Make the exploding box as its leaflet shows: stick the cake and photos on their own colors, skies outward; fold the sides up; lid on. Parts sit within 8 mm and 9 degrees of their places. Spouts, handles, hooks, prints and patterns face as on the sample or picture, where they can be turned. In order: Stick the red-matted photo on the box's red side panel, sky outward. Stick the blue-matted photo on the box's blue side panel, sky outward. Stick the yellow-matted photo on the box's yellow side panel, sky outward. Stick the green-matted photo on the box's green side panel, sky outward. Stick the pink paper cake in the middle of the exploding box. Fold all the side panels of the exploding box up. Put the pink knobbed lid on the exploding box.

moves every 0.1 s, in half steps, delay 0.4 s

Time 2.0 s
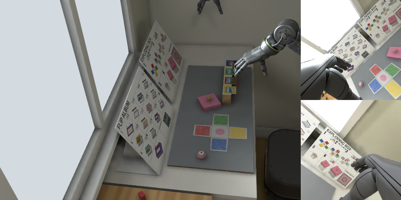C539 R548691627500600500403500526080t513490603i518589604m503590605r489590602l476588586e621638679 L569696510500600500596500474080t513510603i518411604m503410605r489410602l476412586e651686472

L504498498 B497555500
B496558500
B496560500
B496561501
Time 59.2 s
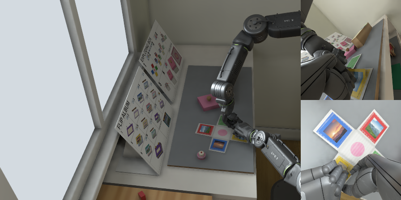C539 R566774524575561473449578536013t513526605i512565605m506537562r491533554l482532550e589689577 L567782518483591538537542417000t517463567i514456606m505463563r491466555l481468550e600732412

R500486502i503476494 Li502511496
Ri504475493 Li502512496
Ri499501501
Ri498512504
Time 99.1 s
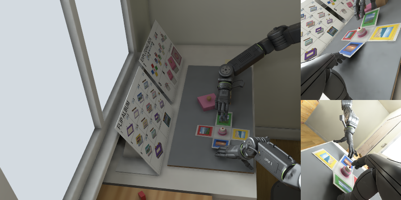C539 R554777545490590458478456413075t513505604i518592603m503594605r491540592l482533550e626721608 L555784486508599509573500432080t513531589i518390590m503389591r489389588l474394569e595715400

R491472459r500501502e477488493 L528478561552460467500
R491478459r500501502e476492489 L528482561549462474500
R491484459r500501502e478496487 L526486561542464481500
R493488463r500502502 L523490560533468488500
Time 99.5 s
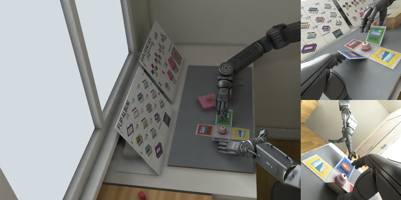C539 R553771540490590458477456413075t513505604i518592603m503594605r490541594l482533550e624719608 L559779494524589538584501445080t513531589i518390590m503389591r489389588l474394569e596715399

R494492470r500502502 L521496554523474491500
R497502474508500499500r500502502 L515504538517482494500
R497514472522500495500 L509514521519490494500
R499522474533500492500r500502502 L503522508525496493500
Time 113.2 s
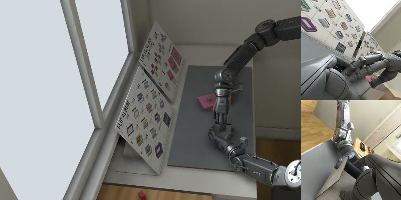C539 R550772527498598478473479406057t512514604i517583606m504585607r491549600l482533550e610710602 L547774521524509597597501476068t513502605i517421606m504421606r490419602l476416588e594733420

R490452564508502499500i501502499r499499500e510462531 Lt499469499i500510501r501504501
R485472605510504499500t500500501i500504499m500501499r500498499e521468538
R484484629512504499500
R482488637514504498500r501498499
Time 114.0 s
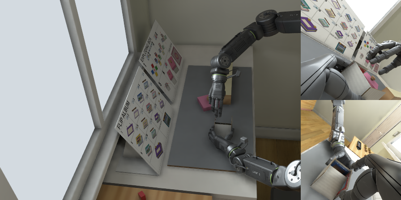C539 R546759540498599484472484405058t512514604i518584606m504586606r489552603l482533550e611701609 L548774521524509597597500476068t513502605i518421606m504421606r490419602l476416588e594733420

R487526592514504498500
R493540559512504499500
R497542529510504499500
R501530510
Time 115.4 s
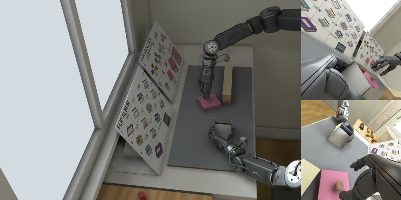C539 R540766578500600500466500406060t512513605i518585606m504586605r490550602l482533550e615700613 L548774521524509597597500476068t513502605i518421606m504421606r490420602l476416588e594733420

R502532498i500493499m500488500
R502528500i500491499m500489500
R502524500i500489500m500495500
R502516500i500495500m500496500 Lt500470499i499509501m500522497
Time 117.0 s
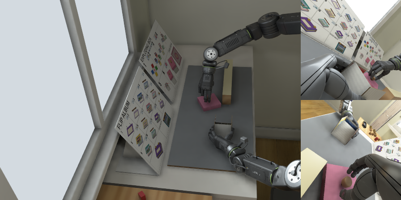C539 R540775577500600500467500405035t512515604i520563605m505564606r491534556l482533550e614705609 L548774521524509597597500476068t514502605i517421606m503421606r490420602l476416588e594733420

Rt500504500i500495500m500494500
Rt500504500i500495500m500494500
Rt500504500i500495500m500494500
Rt500499500i500494500m500499499 Lt498470499r500504501
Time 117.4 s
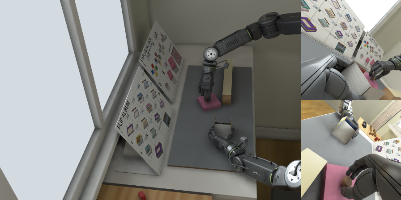C539 R540775577500600500467500405023t513521604i520558605m505556606r491534556l482533550e614705609 L548774521524509597597500476068t514502605i517421606m503421606r490420602l476416588e594733420

Rt500505498i500498499m500497498
Rt501512496i499497498m500495497r500500498l500500499
Rt501516496i499496498m500494498l500500498 Lr500503501
Rt501512497m500495498r500500497
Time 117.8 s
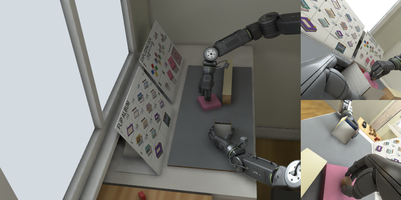C539 R540775577500600500467500405016t513523605i520553606m505551607r491534556l482533550e614705609 L548774521524509597597500476068t514502605i517421606m503421606r490420602l476416588e594733420

Rl501500498
Rr500500498l501501498 Li500508501r500502500
Rr500500498
Rr500500498l500500498
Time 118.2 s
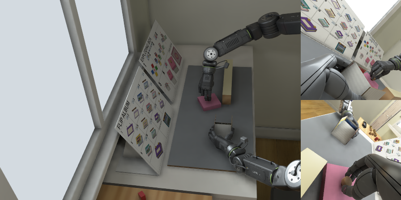C539 R540775578500600500467500406014t513525604i520553605m505551605r491534554l482533549e614705609 L548774521524509597597500476068t514502605i517421606m503421606r490420603l476416588e594733420

hold
R502496498r500500498l500500498
R502482498
R502462500e501474512
R502436500r500501498l500501499 Lt497470499
R502414498
R505402487500504500500
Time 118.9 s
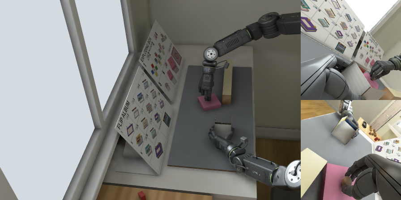C539 R540775577500600500467500405015t513525604i520553605m506551605r492534550l482533545e614705609 L548774521524509597597500476068t514502605i517421606m503421606r490419603l476416588e594733420

R507402471500508500500
R512426432500520500500t501513496i499494498m499493497r500501499l500501499e506454517
R517452393500530500500t501514496i499493498
R522474368500536500500t501515496m499492497
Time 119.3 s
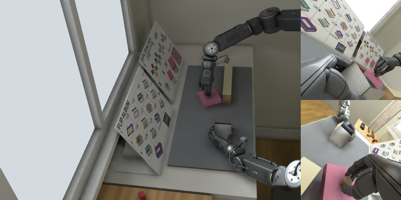C539 R540766577500600500467500406015t513525604i520553605m506551605r492534548l482534544e615699613 L548774521524509597597500476068t513502605i517421606m503421606r490419603l476416588e594733420

R523484360498536500500r500501499
R523490362498536500500i499492497
R522494368498536500500
R522498380498534500500
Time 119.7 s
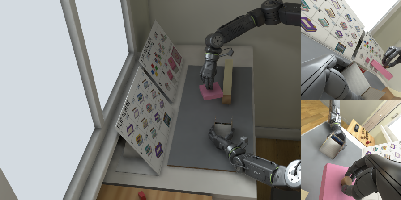C539 R542752568500600501458501409014t513525604i520552605m505551605r492535547l482535543e616691616 L548774521524509597597500476068t513502605i517421606m503421606r490419603l476416588e594733420

R518500397498530500500
R515502422498522500500
R511502444498516500500
R506500469
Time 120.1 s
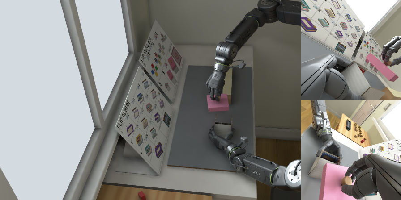C539 R546750544500600501439501421013t513525605i521552605m504550605r492536547l482535543e611687612 L548774521524509597597500476068t513502605i517421606m503421606r490419603l476416588e594733420

hold
hold
hold
R502514502496500502500
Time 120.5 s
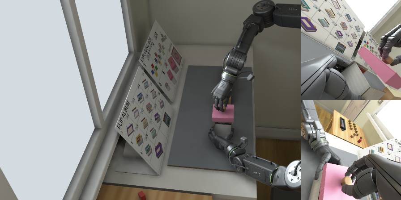C539 R549751528500600501428500430013t513525605i521552605m504550605r492536547l482535543e605689606 L548774521524509597597500476068t513502605i517421606m503421606r490419603l476416588e594733420

R502526504493500505500e509516505
R503534506493500505500
R502534504495500505500
R502530502
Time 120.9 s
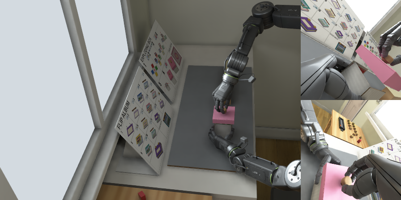C539 R549751527500600500427500432013t513525605i521552605m504550605r492536547l482535543e604689605 L548774521524509597597500476068t513502605i517421606m503421606r490419603l476416588e594733420

R500524502
R502516500t500515495m501494497
hold
hold
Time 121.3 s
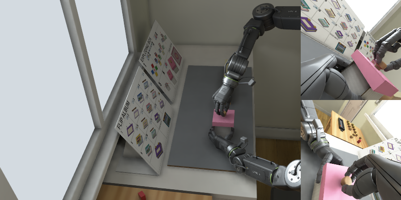C539 R549756527498600497427496432013t513525605i521552605m504550605r492536547l482535543e605693606 L548774521524509597597500476068t513502605i517421606m503421606r490419603l476416588e594733420

hold
Lt499478501i500506501m500516499
Lt500493501i500502500m500506500r500501500
Lt500501500i500499500m500499500r500499500
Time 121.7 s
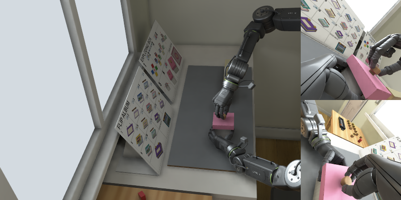C539 R549759527497600496427495432014t513525604i521552605m505551605r492536547l482535543e606695605 L548774521524509597597500476068t513501605i517421606m503421606r490419603l476416588e594733420

Lt500501500i500499500m500499500r500498500l500499499
Rt502514495i497492497 Lt500501500i500498500m500498500r500498500l500498499
Lt500501500i500498500m500498500r500497500l500497498
Lt500504499i500496500m500493500r500494500l500495497
Lt500512495i500489496m500488497r500488497l501493495
Lt500512495i500489495m500488496r500490496l500492494
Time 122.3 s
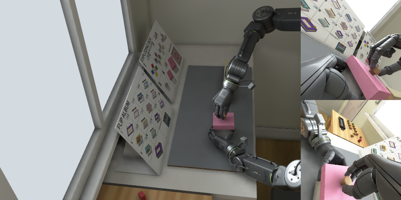C539 R549760527497600496427495432014t512525604i521552605m506551605r492536547l482535543e606695605 L548774521524509597597500476073t513504605i517419606m503419606r490418603l476416588e594733420

Lt500508496l500494496
Lr500497498l499498498
Ll499498499
hold
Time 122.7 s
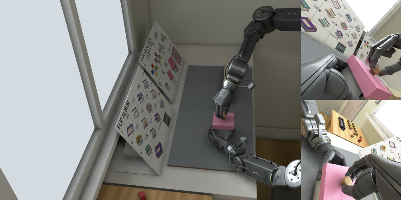C539 R549760527497600496427495432014t513525604i520552605m506551605r492536547l482535543e606695605 L548774521524509597597500476080t513509603i517413605m503412606r489411602l477412586e594733420

hold
L502498498
L498498484
L496498466
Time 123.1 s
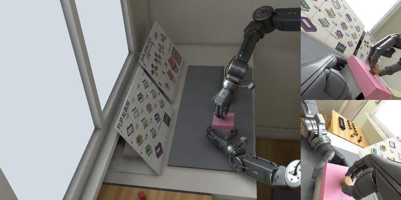C539 R549760527497600496427495432014t513525604i520552605m506551605r492536547l482535543e606695605 L548774521524509597597500476080t513517600i517405601m503405602r489404599l477407582e594733420

L491496443498500500500
L491492423496500500500
R502502500504504502500 L492480404488500503500
R504506498506508501500 L499470391479500507500
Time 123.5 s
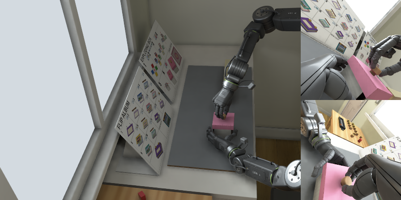C539 R549760527497600496427495432014t513525604i520552605m506551605r492536547l482535543e606695605 L547774519524509597597500476080t513517599i517405601m503404602r489404599l476406582e594733420

R506510497508510503500 L504460381471498508500
R506510497508510503500 L505456378467498508500
L507458388467498508500
L506462403471500508500
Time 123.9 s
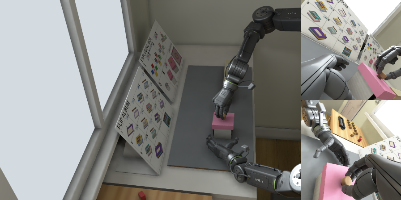C539 R549760527497600497426496433014t513525604i519552605m506551605r492536547l482535543e606695605 L546772505523514596597500476080t513517599i517405601m503404602r489404599l476407582e594727412

L507470427479500507500
L506478449485500506500
L505488473
L503494490
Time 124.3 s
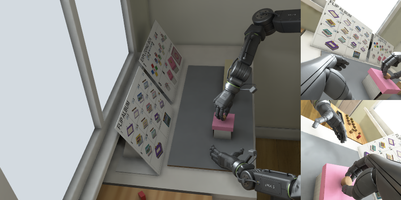C539 R549761527495600502423497436014t513525604i519552605m506551605r492536547l482535543e605697604 L547766484521534592598500478080t513517599i517405601m503404602r489404599l476407582e598711395

hold
Rt502515496i499493498m499494498
hold
hold
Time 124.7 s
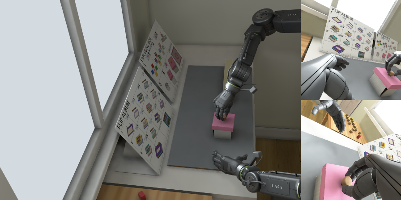C539 R549761527495600502423497436014t513525604i519552605m506551605r492536547l482535543e605697604 L547763476520542589598501478080t513517599i517405601m503404602r489404599l476407582e601701389

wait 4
Rt501507498i499496499m500497499
Rt500499500i500499500m500499500
Ri500501500m500501500
Rt500499500i500502500m500502500
R502502502t500499500i500503500m500503500
Rt500498500i500503500m500503500
Rt500491500i500508500m500510500r500499503l500499503
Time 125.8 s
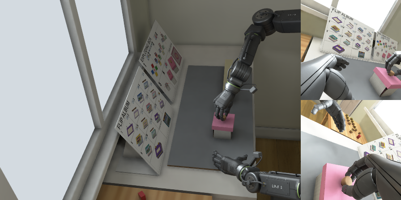C539 R549761527495600502423497436015t513524604i520553605m505551606r492536547l482535543e605697604 L547763475520542589598501478080t513517599i517405601m503404602r489404599l476407582e601701389

Rt500492500m500510500
Rt500494500r500498506l501498505
Rt500498500r500499503l500500503
Ri500501500
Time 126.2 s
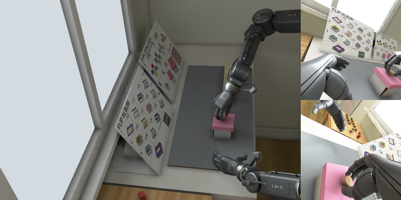C539 R549762527495600502423498436020t512522604i520556605m505554606r492536547l482535543e605698604 L547763475520542589598501478080t513517599i517405601m503404602r489404599l476407582e601701389

Rm501500500r500500502l500500501
Rl500500501
hold
Rr500500502l500500501
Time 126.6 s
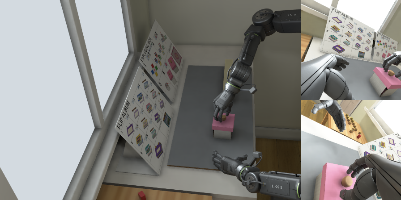C539 R549762527495600502423498436035t512515604i520563605m505564606r492534552l482533547e605698604 L547763475520542589598501478080t513517599i517405601m503404602r489404599l476407582e601701389

Rl501499502
R502490502
R502472502
R507450511498498500500
R514430531498494500500
R526430563494488503500e545446559
R538446600491480505500e578442581
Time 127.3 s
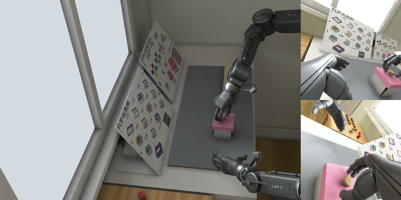C539 R549761527495600502423498436036t512515604i520563605m506564606r492534555l482533550e605697604 L547763475520542589598501478080t513517599i517405601m503404602r489404599l476407582e601701389

R550462629487474506500
R556470642485472506500 L502498504
R553472637487472506500
R547476623487476506500
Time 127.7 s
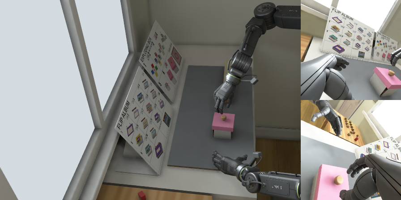C539 R551751532495600501425496434036t512515604i520563605m506564606r492534555l482533550e609691610 L547763475520542589598501478080t513517599i517405601m503404602r489404599l476407582e601701389

R536480600489480505500 L502500500
R527486573492484503500
R518490546496490502500
R511494523
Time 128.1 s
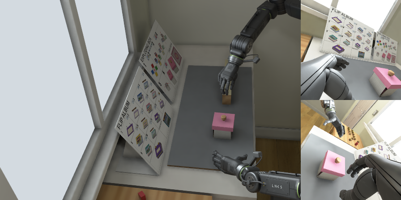C539 R559745554492599492437488423036t512515604i520563605m506564606r492534555l482533550e628683625 L547763476520542589598501478080t513517599i517405601m503404602r489404599l476407582e601701389

hold
hold
R502500500
hold
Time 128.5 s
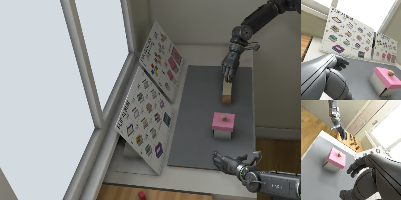C539 R564743569490598486445483418036t512515604i520563605m506564606r492534555l482533550e641684630 L547763476520542589598501478080t513517599i517405601m503404602r489404599l476407582e601701389

hold
hold
hold
hold
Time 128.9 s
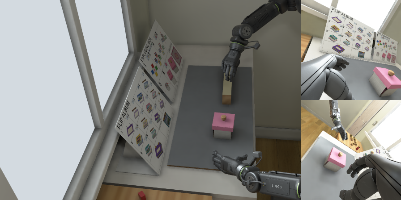C539 R564742570490598485446483418036t512515604i520563605m506564606r492534555l482533550e642684630 L547763476520542589598501478080t513517599i517405601m503404602r489404599l476407582e601701389

hold
hold
hold
hold
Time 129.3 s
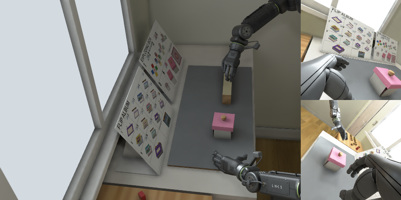C539 R564743570491598485446483418036t512515604i520563605m506564606r492534555l482533550e642684630 L547763476520542589598501478080t513517599i517405601m503404602r489404599l476407582e601701389

hold
hold
hold
hold
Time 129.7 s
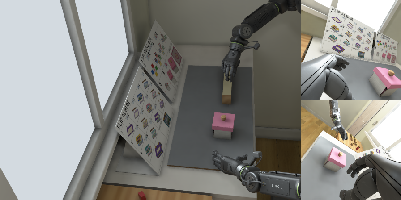C539 R564743570491598485446483418036t512515604i520563605m506564606r492534555l482533550e642684630 L547763476520542589598501478080t513517599i517405601m503404602r489404599l476407582e601701389

done
